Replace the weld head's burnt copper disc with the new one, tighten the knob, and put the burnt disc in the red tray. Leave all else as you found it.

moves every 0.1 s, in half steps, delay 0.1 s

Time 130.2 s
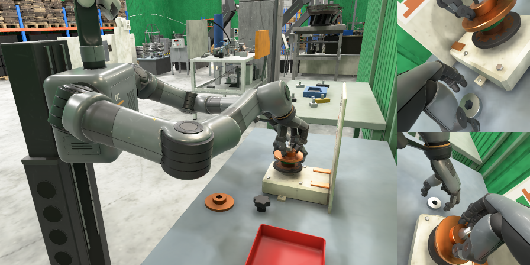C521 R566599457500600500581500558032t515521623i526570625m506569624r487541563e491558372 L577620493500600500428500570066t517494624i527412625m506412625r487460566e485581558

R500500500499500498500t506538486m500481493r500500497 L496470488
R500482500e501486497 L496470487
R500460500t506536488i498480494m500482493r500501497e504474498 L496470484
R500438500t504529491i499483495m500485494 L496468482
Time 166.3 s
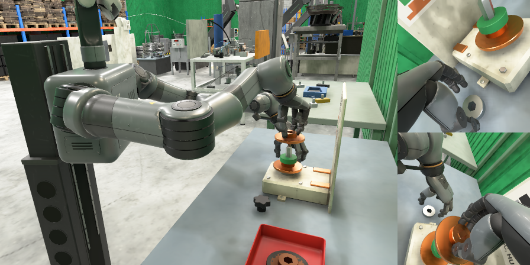C521 R566584457500600500581500559032t516520623i526570625m506569625r486543557e491548372 L578619493500600500429500570062t517493624i527414625m506414625r487459567e485581558

R498510501500492500500 L498524501i500503500m500505500
R498520501 L498524501t500496500i500504500m500505500
R498526501500498500500 L498518501t500496500i500504500m500505500
R498526501 L500512500t500496500i500504500m500505500
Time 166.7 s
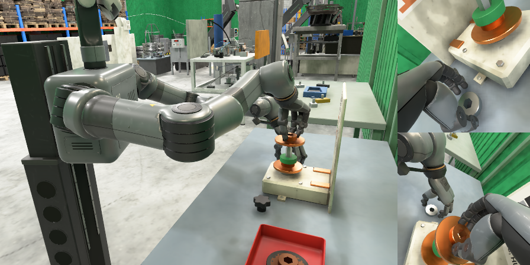C521 R566588458500600500578500563032t516520623i526570625m506569625r486543557e491550372 L578625494499600500429499571051t517487624i527419625m506421625r487459567e485582557

R498526501 Lt500496500i500505500m500505500
R500528500 Lt500501500i500505500m500505500
R500528500 Li499506500m500505500
R498526501 Li499506500m500500499
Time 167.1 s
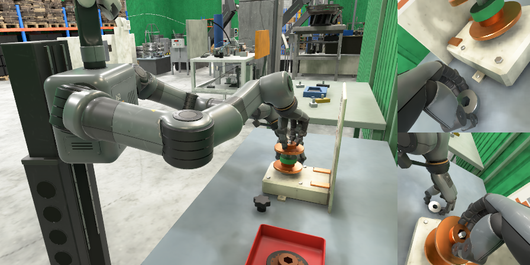C521 R566595458500600500577500563032t516520623i526570625m506569625r486543557e491553372 L578625494500600500429500571044t517486624i526424625m506426625r487459567e485583557

R498520501 Li499507500m500499500
R498514501 Lt500492499i500505499m500503499
Rt506538487 Lt501476496i499511497m500511497r500500498
Lt503463490i499517495m500517494r500500497
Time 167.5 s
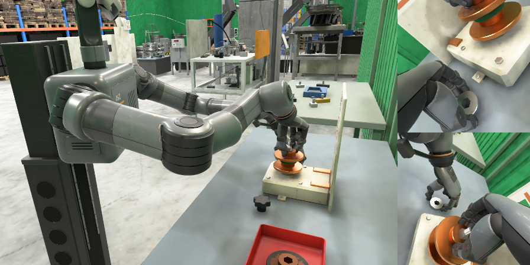C521 R566599458500600500577500563032t516520623i526570624m506569624r486543557e491555372 L578625493500600500429500571043t517487624i526428625m506427624r487459567e485583557

R500502500 Lt504463490i499518495
Lt504465491i498519495m500517495r500500497
Lt504465490r500500497
Lm500517494
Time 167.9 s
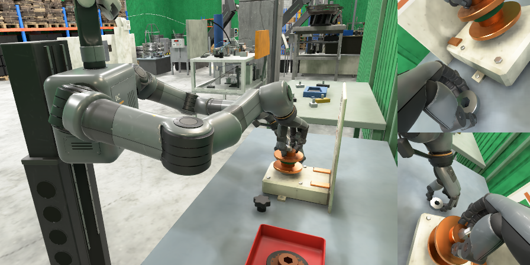C521 R566599458500600500577500563032t517520623i526570624m506569624r486543557e491555372 L578626494500600500429500571039t516484624i526428625m506429624r487459563e485583557

R498504501t504530492i499485496m500486495 Lt505463489i498520495m500517494r500500497
R498500501t501510498i500495499m500495499 L500492500t505462488i498520494m500518493
R498496501t500499500i500501500m500501500 L500484500r500499497
Rt500499500i500501500m500501500 L500476500499502498500t505461488i498521494
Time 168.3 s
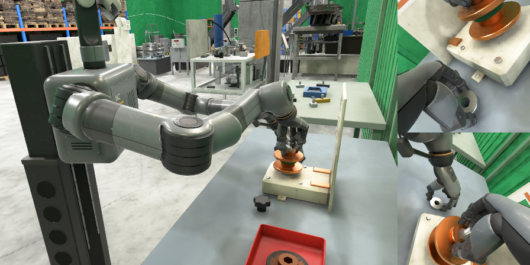C521 R566599458500600500577500563033t517519623i526570625m506569625r486543557e491555372 L578625494499600500429499571039t516484624i526428625m506429624r487459560e485582557

Rt500499500i500502500m500502500 L499474498t505461487m500519493r500499498
Rt500499500i500502500m500502500 L499470498
Rt500496500i501505500m500506500r500499501 L498466496
Rt500491499i501510500m500511499r500499505 L497464495
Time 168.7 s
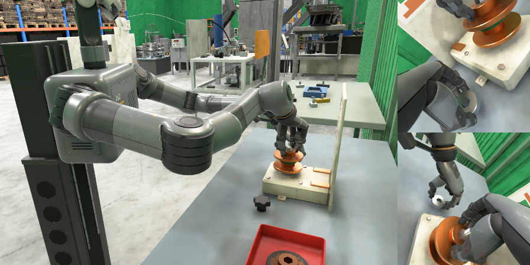C521 R566599458500600500577500563039t517517624i526573625m506572625r486543557e491555372 L578619493500600500430500571038t516483624i526428625m506429624r487458557e485580558

R499496498t500489500i501515500m500514500r500497507 L496462493
R499480498i501510500m500511500r500498507e501482497 L498460492
R499458498t500496500r500499505 L497458490
R496438496500498500500t500499500 L496460488
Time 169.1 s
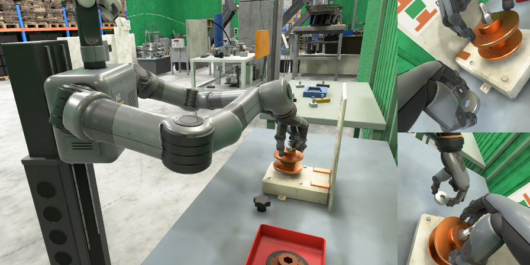C521 R566595458500600500577500563064t517506624i527587625m506586625r487540564e491552371 L577611492500600500430500571038t516483624i526428625m506429624r487458557e487578558

R488430488500494500500 L495460485
R468452462500486500500r500500501 L494460483
R449484438500478500500 L494460483
R442514428500474500500 L494462479
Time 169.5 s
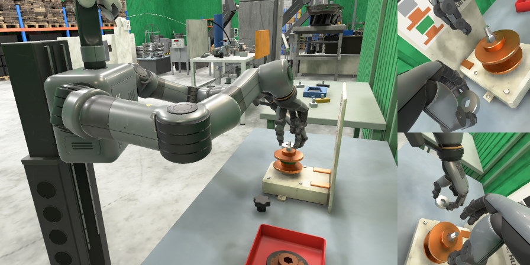C521 R561584452501600500572499569065t517506623i527587625m506587625r487540566e486548363 L576602489500600499430500571038t516483624i526428625m506429624r487458557e489575557

R443534430498474501500 L494464474
R447552439499476503500 L493466477501498502500
R454564447501478502500e450508453 L494466479
R458572452500480500500e454512461 L493466477e513484491
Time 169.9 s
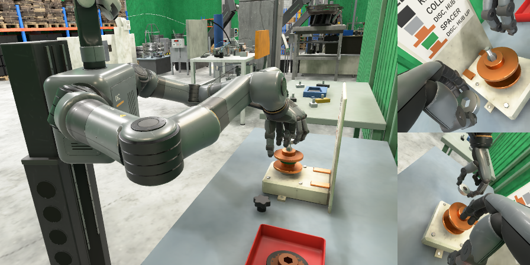C521 R550590439501600500560500580065t517505623i527587625m506587625r487540567e477550353 L575595484500600500429500571038t516483624i526428625m506429624r487458557e491573555

R463576453500482500500 L491466473e512484492
R466576459500484500500 L489470470e513488487
R469572464498486501500 L490476467e512490488
R482558478498492501500 L491476469e513492485
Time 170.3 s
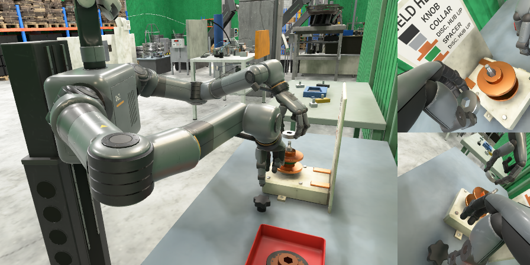C521 R540609429501600500546499589065t517505623i527587625m506587625r487540567e465554345 L572588477499600500429500570038t516483624i526428625m506429624r487458557e494570552

R493542490501496502500 L491476469e512496483
R496524497 L490478467e512494483
L489482465e512494483
L488484463e512494483
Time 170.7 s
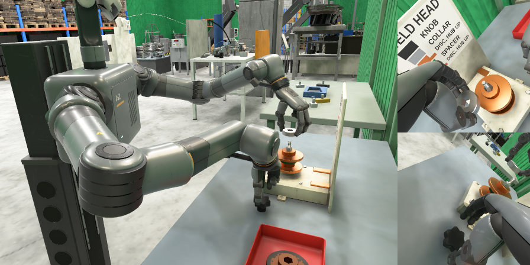C521 R538617426500600500543500590065t517505623i527587625m506587625r487540567e464556345 L571583470500600500429500570038t516483624i526428625m506429624r487458557e497568548

L489484465
L490488471
L492494475
L493500481
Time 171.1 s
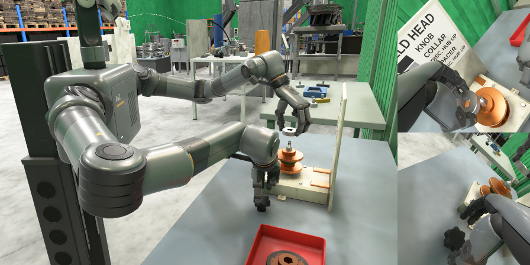C521 R538617426500600500543500590065t517505623i527587625m506587625r487540567e464556345 L568581463499600500429500570038t516483624i526428625m506429624r487458557e499567545

L496506487500498500500
L496510488
L497508490
L497504495
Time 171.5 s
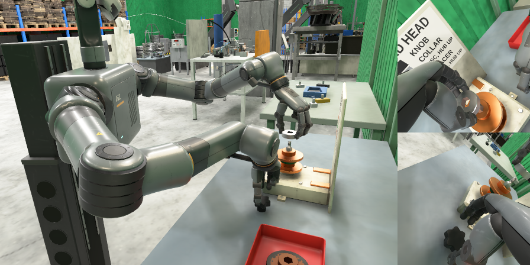C521 R538617426500600500543500590065t517505623i527587625m506587625r487540567e464556345 L567583459499600500428500570038t516483624i526428625m506429624r487458557e500568543

hold
hold
hold
R499508498500506500500t500506500i500495500m500495500 L500510500500498500500t506461487m500519492r500499499
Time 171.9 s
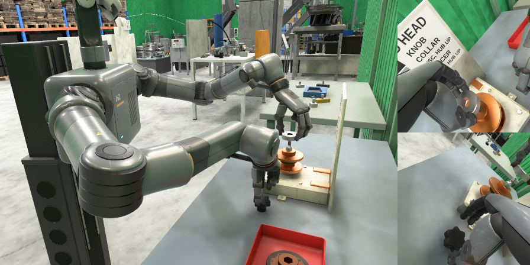C521 R538617426500600500543500590065t517505623i527587625m506587625r487540567e464556345 L567583459500600500428500570038t516483624i526428625m506429624r487458557e499569543

R499516498500514500500 L500520500500496500500
R500520500500512500500i500495500m500495500 L500526500
R500522500t500505500i500495500m500495500 L500526500
R500518500500502500500t500504500i500495500m500495500 L500528500
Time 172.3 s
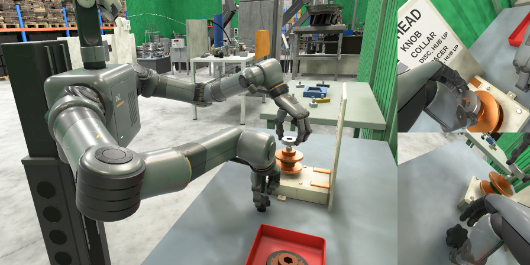C521 R538620426500600500550500587054t517511623i527582625m506582625r487540567e463558344 L567588459500600500427500569038t518483624i526428625m506429624r486457556e499570544

R500512500t500504500i500495500m500495500 L500526500
Rt500504500i500495500m500495500 L500520500
Rt500504500i500495500m500495500 L497516499
Rt500504500i500495500m500495500 L497508499
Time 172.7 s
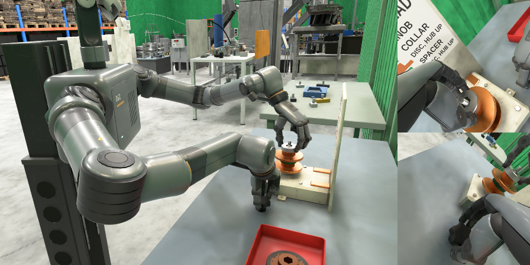C521 R538623426500600500550500586043t517516624i526575625m506575625r487540567e463559345 L567593459500600500427500569038t518483624i526428625m506430624r486457556e497573544

Rt500499500i500499500m500498500 L498506501
Rt501514498i500494499m500494498r500500499
R500500500t502529493i499487497m500488495r500500497
Rt504540487i499481495m500482493
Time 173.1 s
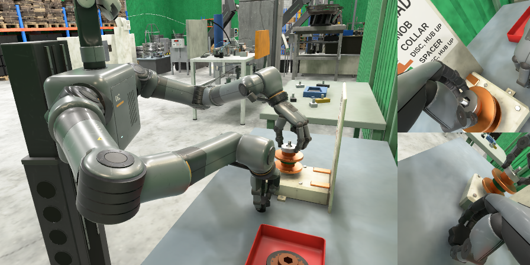C521 R538623426500600500550500587040t517517623i526574625m506574625r487540566e463559345 L567593459500600500427500569038t518483624i526428625m506429624r486457556e497573544

R500500500t504537488r500500497
Rt504538487i498479494m500480493r500500497
Rr500500497
Rr500500497
hold
